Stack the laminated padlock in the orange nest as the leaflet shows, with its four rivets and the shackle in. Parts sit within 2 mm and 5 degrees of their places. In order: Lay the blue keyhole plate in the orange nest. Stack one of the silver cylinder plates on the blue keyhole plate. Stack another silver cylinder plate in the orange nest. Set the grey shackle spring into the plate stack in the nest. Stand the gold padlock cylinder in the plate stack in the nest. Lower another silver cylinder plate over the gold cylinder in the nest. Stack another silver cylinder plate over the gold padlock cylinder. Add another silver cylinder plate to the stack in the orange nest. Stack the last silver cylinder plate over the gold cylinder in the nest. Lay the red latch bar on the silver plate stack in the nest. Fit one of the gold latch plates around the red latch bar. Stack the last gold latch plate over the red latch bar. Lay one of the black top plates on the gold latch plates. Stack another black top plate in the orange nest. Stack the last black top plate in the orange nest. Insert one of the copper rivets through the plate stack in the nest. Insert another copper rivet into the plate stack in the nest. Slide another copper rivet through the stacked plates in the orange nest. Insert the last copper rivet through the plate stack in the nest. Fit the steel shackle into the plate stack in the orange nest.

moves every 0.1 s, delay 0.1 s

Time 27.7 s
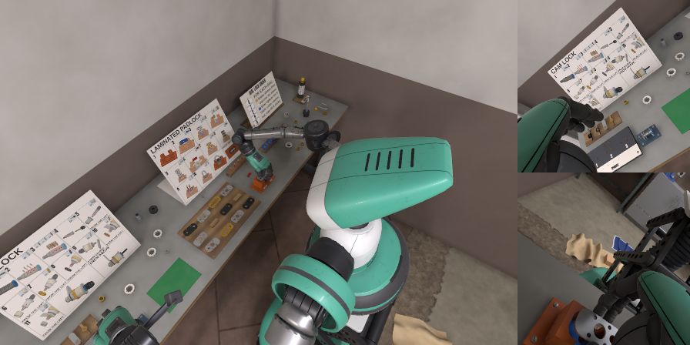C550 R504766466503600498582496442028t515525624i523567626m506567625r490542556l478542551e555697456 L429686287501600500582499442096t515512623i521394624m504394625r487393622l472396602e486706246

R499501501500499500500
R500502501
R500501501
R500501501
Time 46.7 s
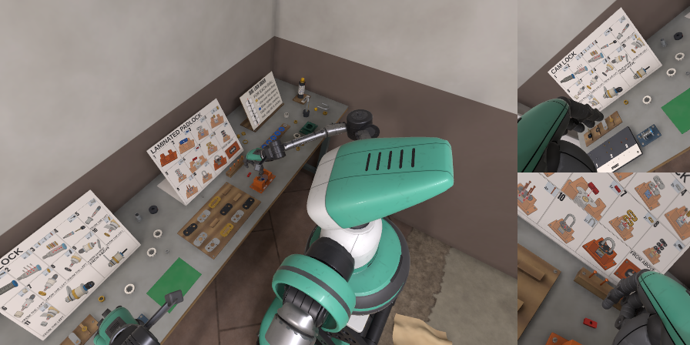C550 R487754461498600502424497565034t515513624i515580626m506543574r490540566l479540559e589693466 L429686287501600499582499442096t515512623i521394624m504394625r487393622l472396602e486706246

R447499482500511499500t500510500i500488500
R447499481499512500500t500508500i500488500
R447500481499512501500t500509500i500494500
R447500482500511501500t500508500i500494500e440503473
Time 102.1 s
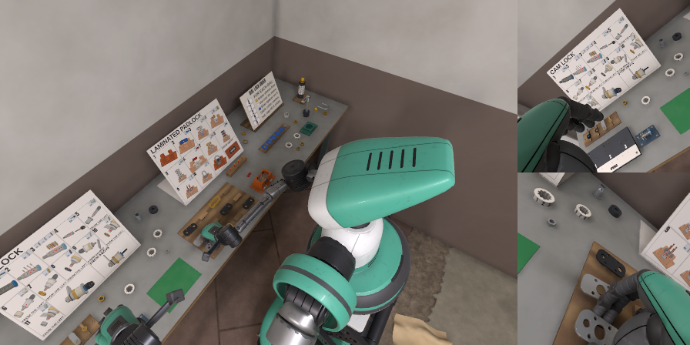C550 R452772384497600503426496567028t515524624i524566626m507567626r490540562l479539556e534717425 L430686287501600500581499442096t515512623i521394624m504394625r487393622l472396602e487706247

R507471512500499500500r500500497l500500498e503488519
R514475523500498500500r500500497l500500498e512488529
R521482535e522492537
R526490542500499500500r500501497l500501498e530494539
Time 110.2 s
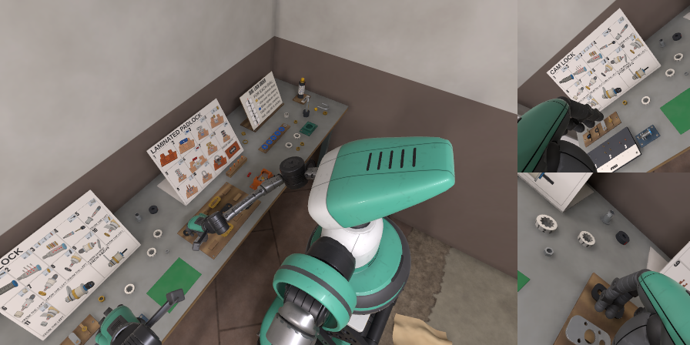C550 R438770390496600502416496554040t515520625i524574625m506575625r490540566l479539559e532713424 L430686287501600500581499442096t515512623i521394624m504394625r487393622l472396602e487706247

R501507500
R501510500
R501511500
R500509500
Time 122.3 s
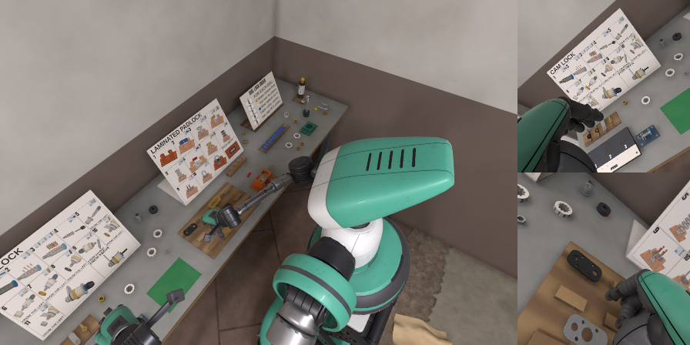C550 R452770397500600500423500563057t515497625i515593627m506544574r490540566l478538560e541720432 L430686287501600500581499442096t515512623i521394624m504394625r487393622l472396602e487706247

Rt500510490i500493491
Rt500512483i500489483
Rt501510486i501490483
Rt500505492i500496491
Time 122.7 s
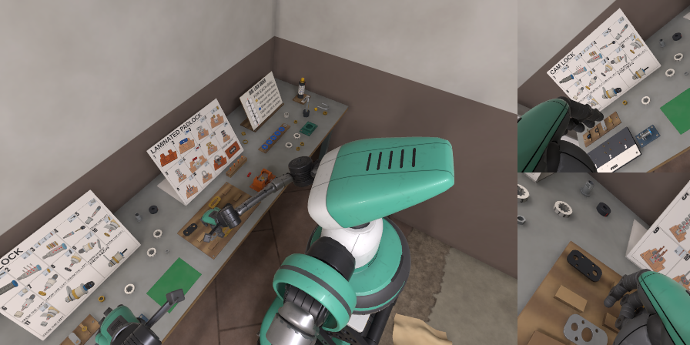C550 R452770397500600500423500563034t516513612i515580614m506544574r490540566l478538560e541720432 L430686287501600500581499442096t515512623i521394624m504394625r487393622l472396602e487706247

Rt500503497i500497497
Ri500497499l501501499
Ri500499499
Ri500499500
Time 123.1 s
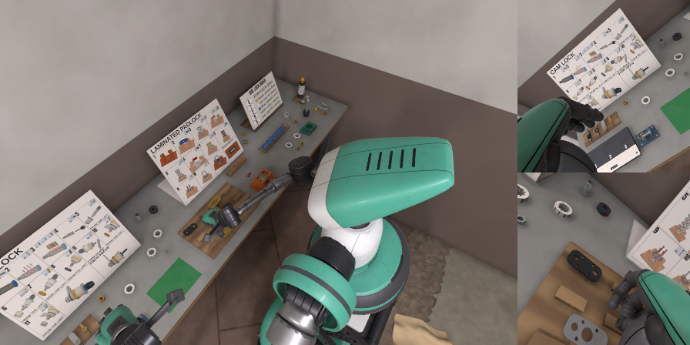C550 R452770397500600500423500563027t516518606i516576608m506544574r490540566l479539559e541720432 L430686287501600500581499442096t515512623i521394624m504394625r487393622l472396602e487706247

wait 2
R500502500
R500504501
R500508501
R501510501
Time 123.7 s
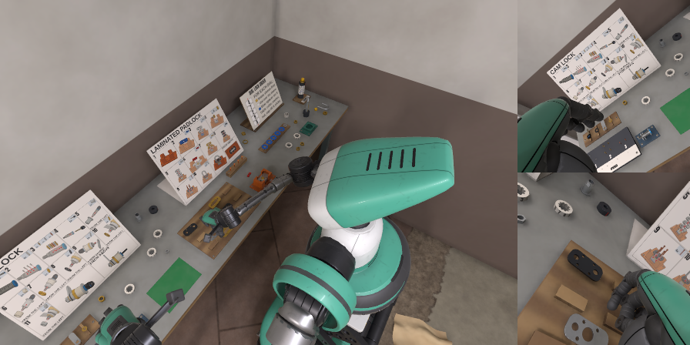C550 R452771397500600500423500563027t516518606i516575608m506544574r490540566l479539559e541721432 L430686287501600500581499442096t515512623i521394624m504394625r487393622l472396602e487706247

R501513500500499500500
R501514501
R500512501e501501500
R500510500
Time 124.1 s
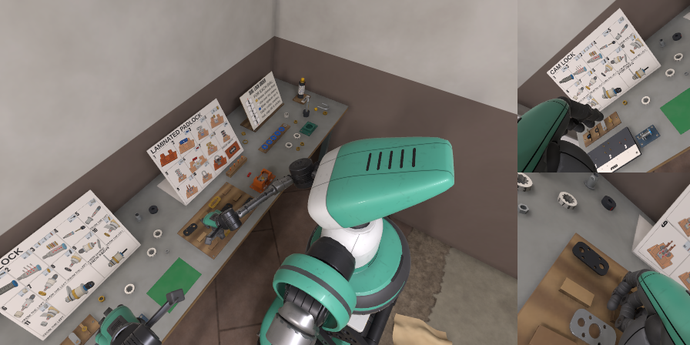C550 R452777398500600500422500563027t516518606i516575608m506544574r490540566l479539559e542722431 L430686287501600500581499442096t515512623i521394624m504394625r487393622l472396602e487706247

R500507500
R500505500
hold
hold
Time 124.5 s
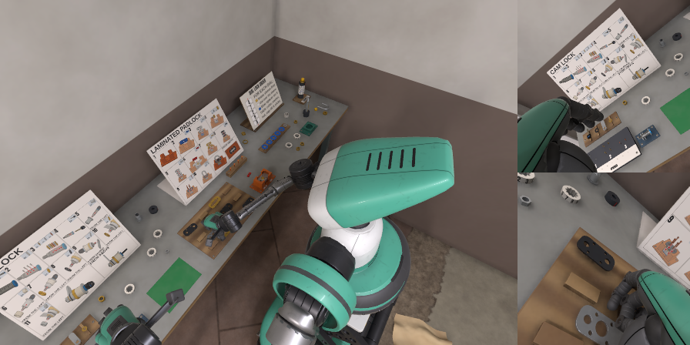C550 R452780398500600500422500563027t516518606i516575608m506544574r490540566l479539559e542723431 L430686287501600500581499442096t515512623i521394624m504394625r487393622l472396602e487706247

Rt500502500i500497500
Rt501504500i501495500
R500500500500499500500t501504500i501495500
Rt501504500i501495500
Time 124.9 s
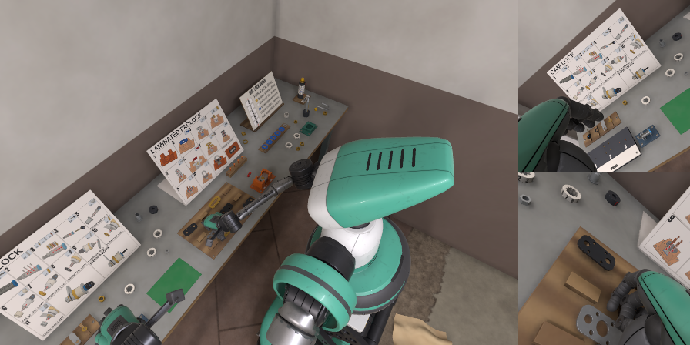C550 R452780398500600500422500563023t517520606i517572608m506544574r490540566l479539559e542723431 L430686287501600500581499442096t515512623i521394624m504394625r487393622l472396602e487706247

Ri500495500
Ri500495500
Rt500503500i500495500
Rt500503500i501495500
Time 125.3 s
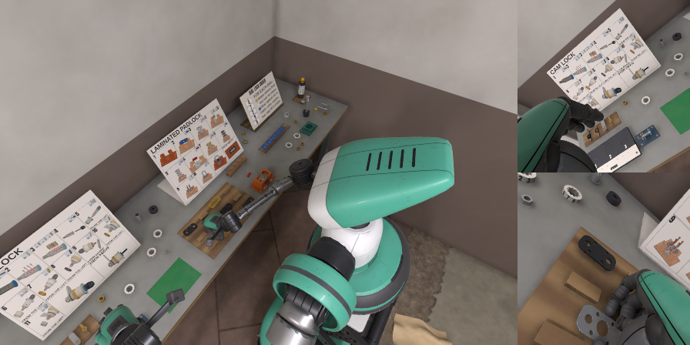C550 R452780398500600500422500562017t517523606i517567608m506544574r490540566l479539559e542723431 L430686287501600500581499442096t515512623i521394624m504394625r487393622l472396602e487706247

Rt499500500i500498499
Rt500503499i501496498m500500498r500501498l500500498
Rt500503498m501500497r500500497
R500497500t501505498i501495498r500500497l501500497
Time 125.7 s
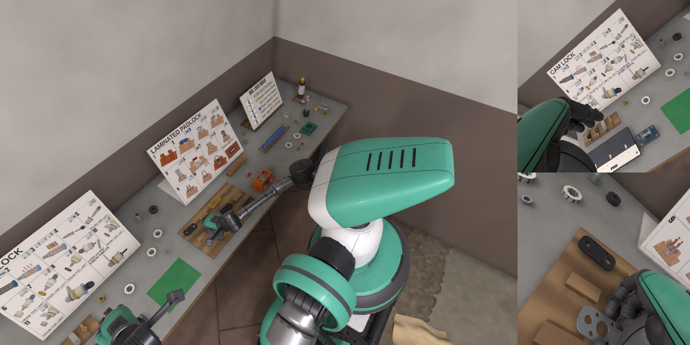C550 R452780398500600500422500562016t517524607i517566608m506544573r490540565l479540558e542723431 L430686287501600500581499442096t515512623i521394624m504394625r487393622l472396602e487706247

R500494500t500504498m500500497r500500497
R499491501m500500497r500500497l501500498
R499490501m500500497r500500497l500500498
R499489500
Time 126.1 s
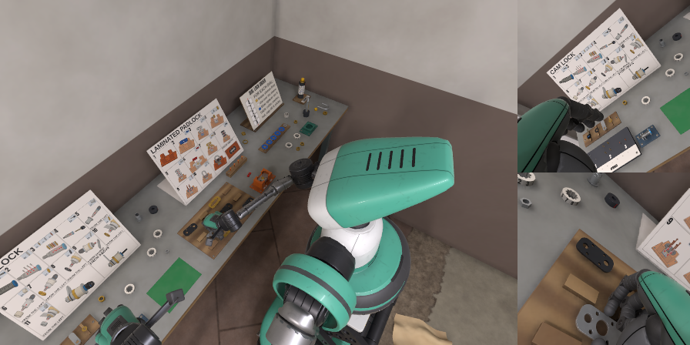C550 R452778398500600500422500562016t518525607i517567609m506544569r490540561l479540556e542722432 L430686287501600500581499442096t515512623i521394624m504394625r487393622l472396602e487706247

R499489500m500500497r500501498l500500498
R500493500
hold
Rm500501498r500501498l500501499
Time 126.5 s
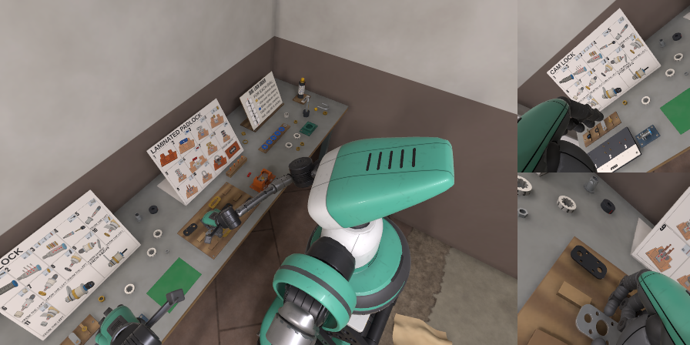C550 R451774398500600500422500562016t518525607i517567609m506544566r490541559l479540553e541721432 L430686287501600500581499442096t515512623i521394624m504394625r487393622l472396602e487706247

hold
R500498501
R501491501r499501499l500501499
R502482503
R508477511
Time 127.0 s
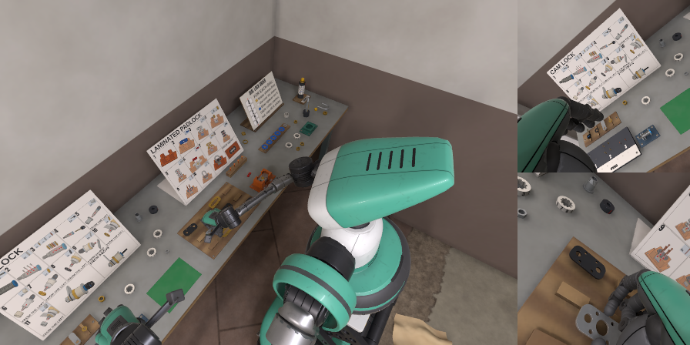C550 R452772398500600500422500562016t518525607i517567609m506545564r490542557l478541552e542720433 L430686287501600500581499442096t515512623i521394624m504394625r487393622l472396602e487706247

R515477522e514490524
R524484533500499500500e525492532
R530493541e536495536
R534499544500499500500e542496535
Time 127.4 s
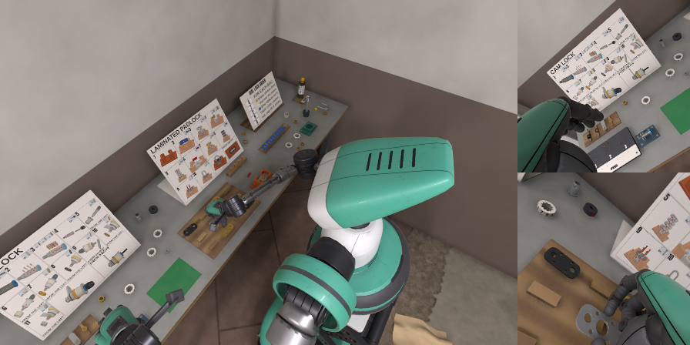C550 R459764409500600500421499561016t518525607i517567609m506545564r490542557l478541552e552717445 L430686287501600500581499442096t515512623i521394624m504394625r487393622l472396602e487706247

R534499545500498500500e545494532
R534499545e546492528
R533499544500499500500e547490524
R533500544500499500500e548488521
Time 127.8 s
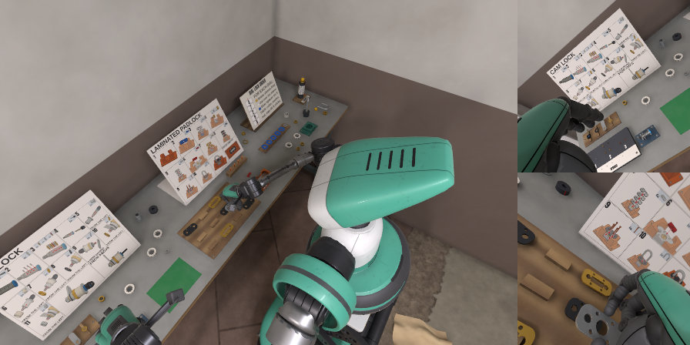C550 R474764427499600500420499560016t518525607i517567609m506545564r490542557l478541552e571714457 L430686287501600500581499442096t515512623i521394624m504394625r487393622l472396602e487706247

R534500545500499500500e548486517
R534500545500499500500e548484514
R533498545500499501500e547482510
R533499544500499500500e545480507
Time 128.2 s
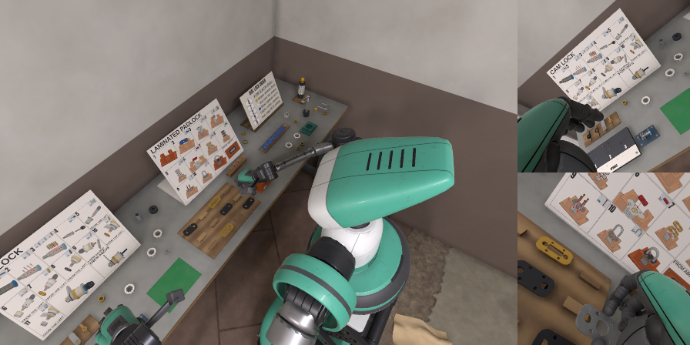C550 R488764446498600500419498559016t518525607i517567609m506545564r490542557l478541552e592708463 L430686288501600500581499442096t515512623i521394624m504394625r487393622l472396602e487706247

R532500543500499500500
R528503537500499500500
R522507529500499500500
R514510518
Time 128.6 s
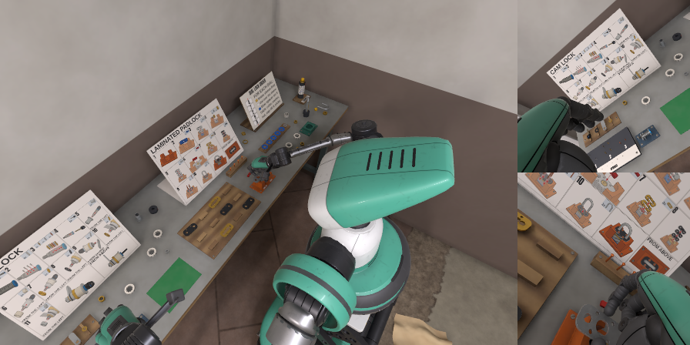C550 R501765463497600500418498557016t518525607i517567609m506545564r490542557l478541552e606701463 L430686287501600500581499442096t515512623i521394624m504394625r487393622l472396602e487706247

R507513509
R503509504
R500503501
hold
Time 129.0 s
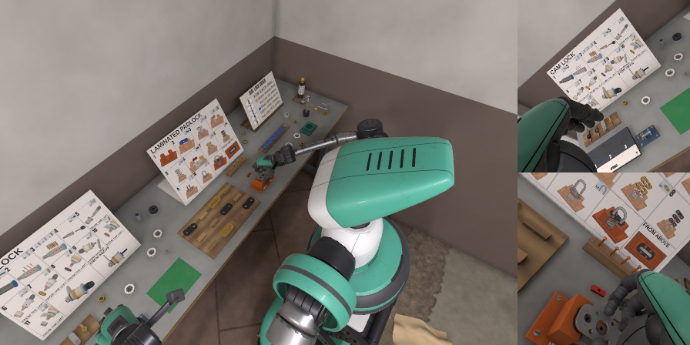C550 R503769467497600500418498557016t518525607i517567609m506545564r490542557l478541552e608701463 L430686287501600500581499442096t515512623i521394624m504394625r487393622l472396602e487706247

hold
R500501500
R500502500
R500503500
R500503500
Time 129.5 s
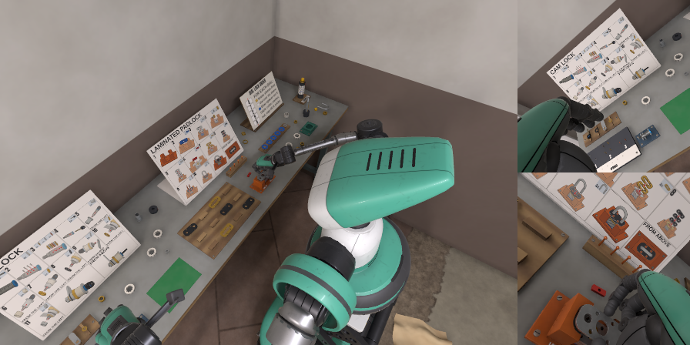C550 R503769467497600501418498557016t518525607i517567609m506545564r490542557l478541552e608701463 L430686287501600500581499442096t515512623i521394624m504394625r487393622l472396602e487706247

R500503499
R500503500
R500502500
R500502500
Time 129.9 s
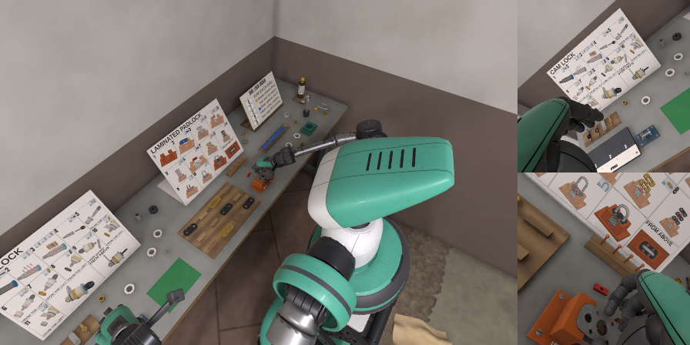C550 R503771467497600500418498557016t518525607i517567609m506545564r490542557l478541552e607702463 L430686287501600500581499442096t515512623i521394624m504394625r487393622l472396602e487706247

hold
hold
hold
R500502500
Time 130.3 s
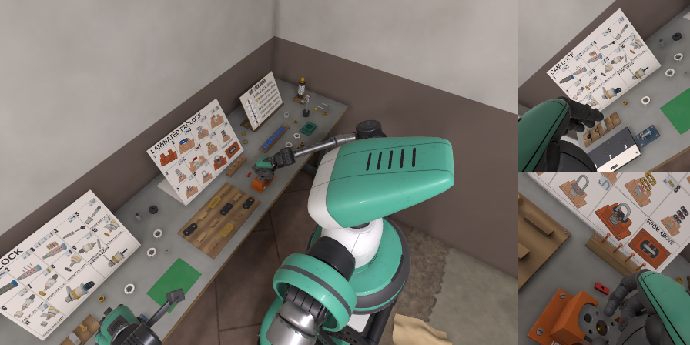C550 R503771467497600500418498557016t518525607i517567609m506545564r490542557l478541552e607702463 L430686288501600499581499442096t515512623i521394624m504394625r487393622l472396602e487706247

R500504500
R500505500
R500504500
R501503499
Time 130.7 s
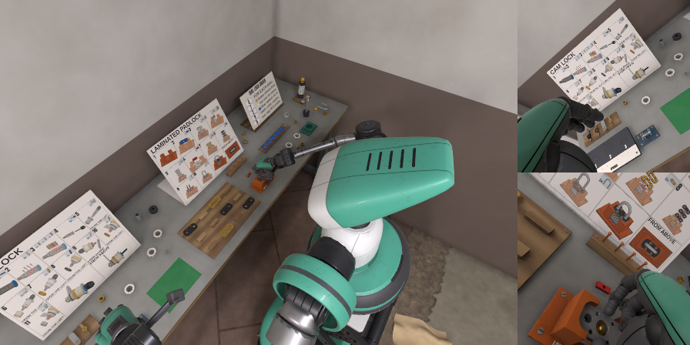C550 R503773467497600501418498557016t518525607i517567609m506545564r490542557l478541552e607703463 L430686287501600500581499442096t515512623i521394624m504394625r487393622l472396602e487706247

R501502499t499502499i501495498
Rt500501499i500498499
R500501500t500499500i500501500
Rt500498500
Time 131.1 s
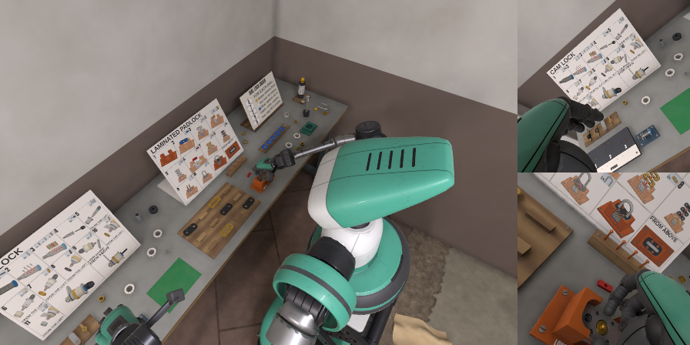C550 R503774467497600500418498557016t518525607i517567609m506545564r490542557l478541552e607703463 L430686287501600500581499442096t515512623i521394624m504394625r487393622l472396602e487706247

Rt500497500i500502500
Rt499494500i499507499m500499503r500500502l500499502
Ri499507499m500499506l501498503
Rt499497500m500500506r500499506l500499502
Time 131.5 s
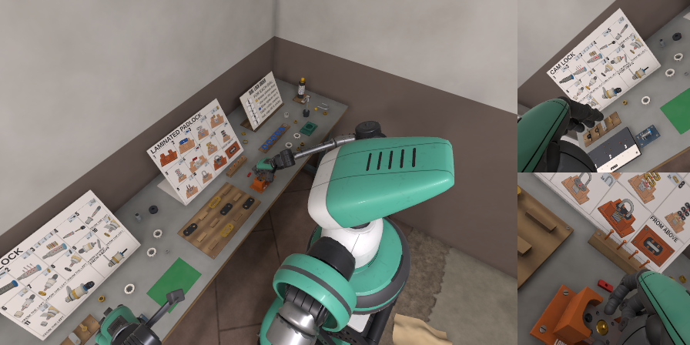C550 R503774467497600501418498557023t517520607i517572608m506544566r490542558l478541553e607703463 L430686287501600500581499442096t515512623i521394624m504394625r487393622l472396602e487706247

Rm500500506r500500504l501498503
Rm500500504r500500504l501498503
R500498500m500499503r500500502
R500491500r500500502l500500502
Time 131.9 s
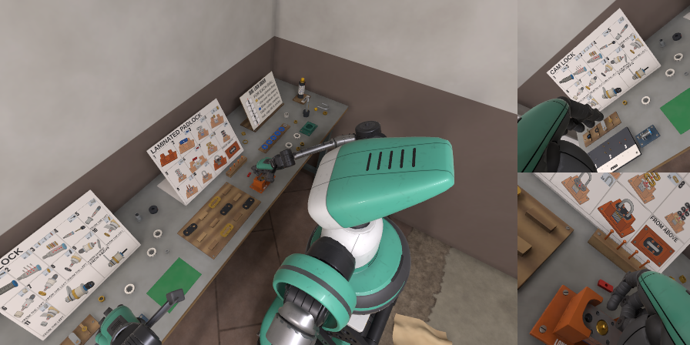C550 R503774467497600501418498557026t516518607i516575608m506544573r490541563l479538557e607703463 L430686287501600500581499442096t515512623i521394624m504394625r487393622l472396602e487706247

R499482500t500503500i500497500m500500501r500499503l500501503
R495473503t501508500i501491500r500499502
R489469508500499500500t500506500i500499500
R477476515499498499500t500502499i500498499m500500498r500500498l501501499
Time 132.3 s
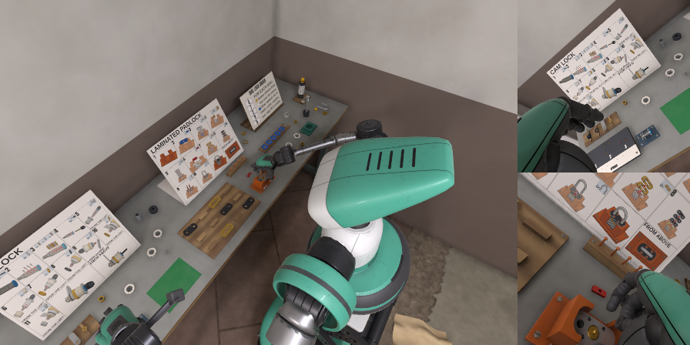C550 R502765468497600501418497557019t517523607i517570608m506544574r490540566l478539560e607701463 L430686287501600500581499442096t515512623i521394624m504394625r487393622l472396602e487706247

R467488522499497498500t500499500i501496500m499500500r501500500l501500500e470502504
R468504521500496498500t500501500i500495500m500500501r500500501
R476515516501496499500t500503500i500495500m500500501r500500501l500500501
R487519509t500504500i500497500
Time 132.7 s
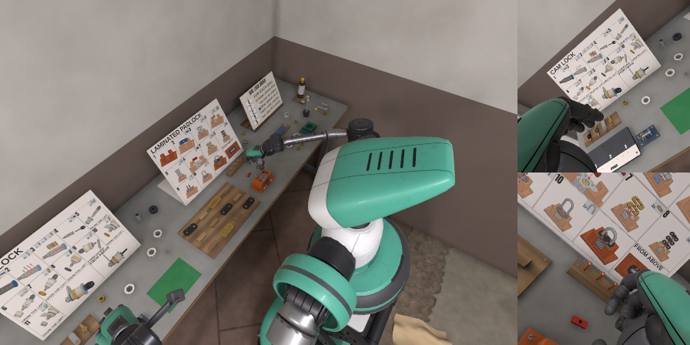C550 R490763476500600500415500553016t517524607i517567608m506543574r490540566l479539560e595703464 L430686288501600499581499442096t515512623i521394624m504394625r487393622l472396602e487706247

R496516504500499500500t500504500
R500510501
Rt500500499i500498499l500500499
Rt501502498i501496498m500500497r500500497l500500497
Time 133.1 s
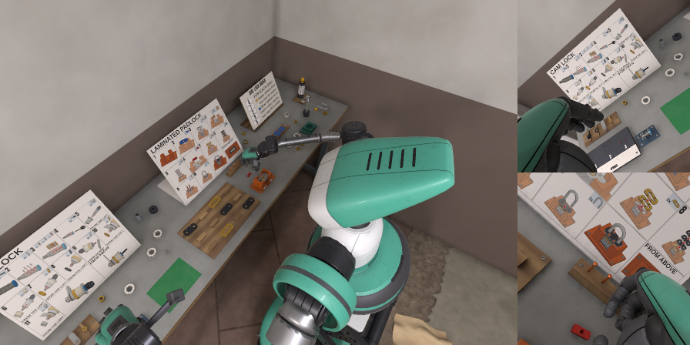C550 R488768477500600500414500552011t517529607i518565608m506543574r490540566l479539560e593705464 L430686287501600500581499442096t515512623i521394624m504394625r487393622l472396602e487706247

Rt500499500i500499500m500500501r500499500l500499500
R500500500t500501500i500498500m500500499r500500499l501500500
R500503500t500500501i499502501m500500502r500500502l500500501
R499507500500499500500
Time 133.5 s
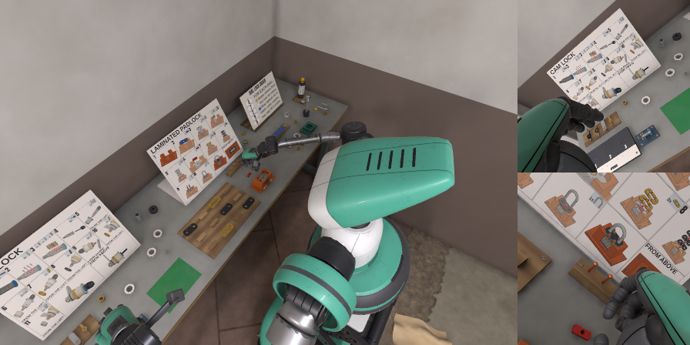C550 R488768477500600500414500552009t517529606i518562607m506543573r490540565l479539559e593705464 L430686287501600500581499442096t515512623i521394624m504394625r487393622l472396602e487706247

R498511500500498500500i500502500r500500501
R498514500500497500500
R498517500500496500500
R499518501500496500500
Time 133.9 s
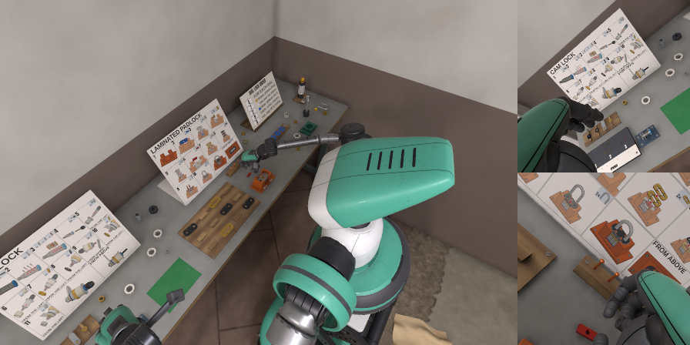C550 R487774477500600500413500549010t517529606i518564607m506543574r490540566l478539559e592707463 L430686287501600500581499442096t515512623i521394624m504394625r487393622l472396602e487706247

R500517500500497500500
R500515499500497500500
R500511500
R500507500
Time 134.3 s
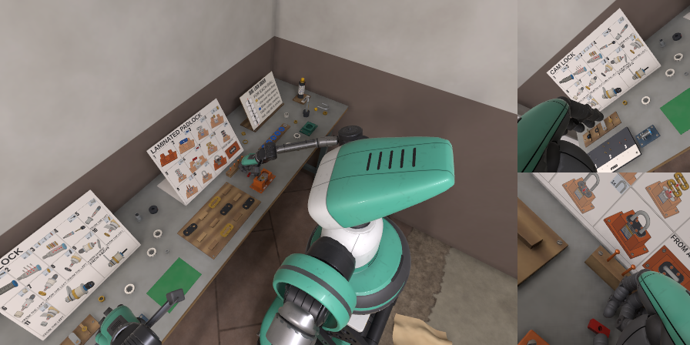C550 R487781477500600500410500545010t517529606i518564607m506543574r490540566l478539559e590709462 L430686287501600500581499442096t515512623i521394624m504394625r487393622l472396602e487706247

hold
R500501500
R500501500500499500500t500503500i500498501
Rt500505500i500496501
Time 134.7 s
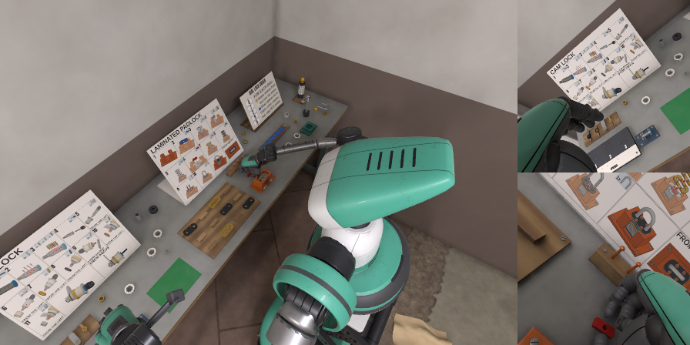C550 R486782478500600500410500544009t517530606i518564607m506543574r490540566l478539559e590710462 L430686287501600500581499442096t515512623i521394624m504394625r487393622l472396602e487706247

Ri500496501
R501501500i500495500
Rt500502500i500495500
Ri501495500
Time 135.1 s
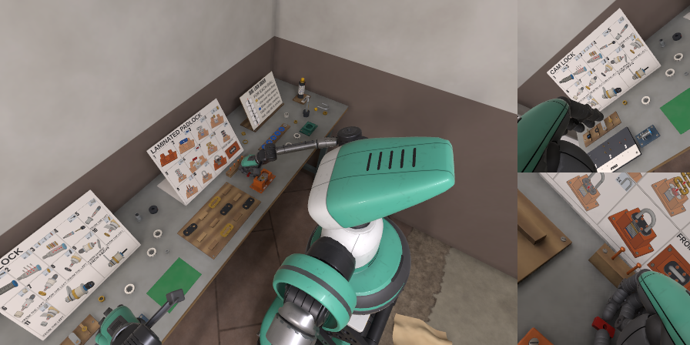C550 R486782478500600500410500544002t517535606i518559608m506543574r490540566l478539559e590710462 L430686287501600500581499442096t515512623i521394624m504394625r487393622l472396602e487706247

Rt500502500i500495500
Rt500499499i500499499
Rt501501498i501498498m500500498r500501498l501500498
Rt501502498m500500497r500500497
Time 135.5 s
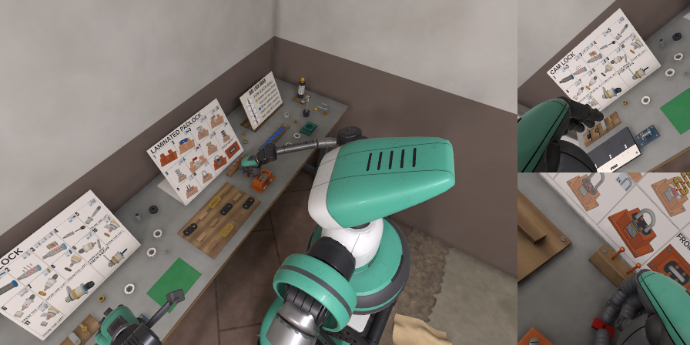C550 R486782478500600500410500544001t517534606i519557607m506543574r490540566l478539559e590710462 L430686287501600500581499442096t515512623i521394624m504394625r487393622l472396602e487706247

Rt501504498i501497499m500500497r500500497l501501497
Rt500503499m500500497r500500497
Rm500500497r500500497l500500498
Rm500500497r500500497l500500498
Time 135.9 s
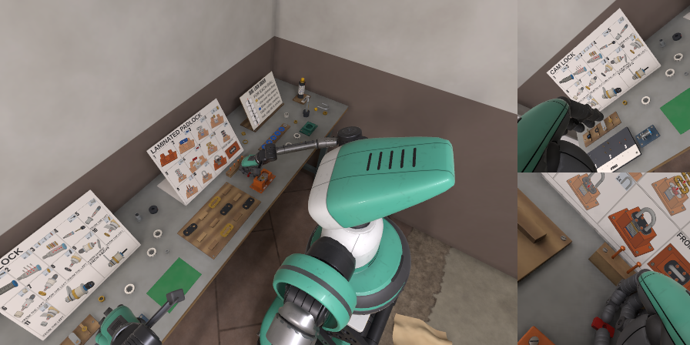C550 R487782478500600500410500544000t518535606i519557607m506543570r490540562l479540556e590710462 L430686287501600500581499442096t515512623i521394624m504394625r487393622l472396602e487706247

Rt500503499m500500497r500500497l500500498
R500500500i500497499m500500497l500501498
R500497500
R500493500m500501498r500501498l500501498
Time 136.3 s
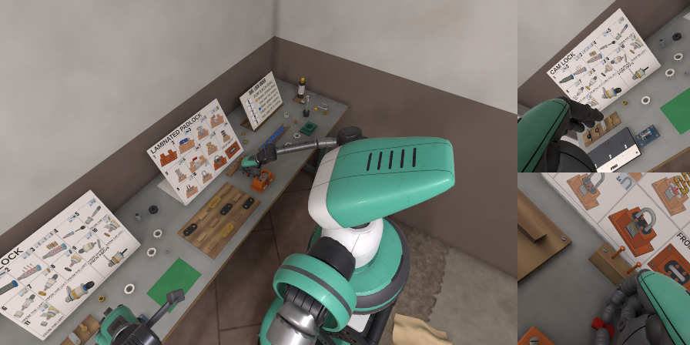C550 R487781478500600500410500544000t518535606i519557607m506543566r490540559l479540553e590709462 L430686287501600500581499442096t515512623i521394624m504394625r487393622l472396602e487706247

R500487500
R502481499500501500500
R506474496500503500500t500504499i500496499m500500499r499502499
R511469492500505500500
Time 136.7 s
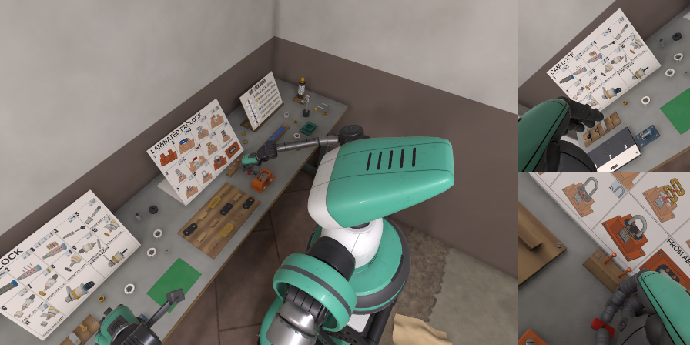C550 R488774477500600500411500545001t518535606i519557608m506544565r490541557l478541552e593707463 L430686288501600499581499442096t515512623i521394624m504394625r487393622l472396602e487706247

R522472486500507500500e523484504
R531480480500508500500
R531492480500508500500
R526502483500506500500
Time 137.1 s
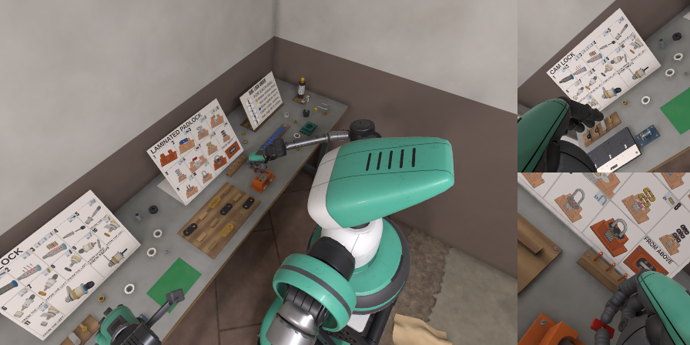C550 R499765470500600500416499555001t517535607i518556608m506544564r490543557l478541552e603701464 L430686287501600500581499442096t515512623i521394624m504394625r487393622l472396602e487706247

R516511489500504500500
R507513495
R502509499
hold
